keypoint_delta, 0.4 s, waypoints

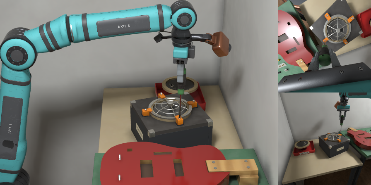R 134 718 1459, 0 100 0, 17 0 99, 31. Base. Camera 1814, -1 47 88, 100 2 0

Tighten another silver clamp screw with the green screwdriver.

R498502502468501537532501462 B500500500
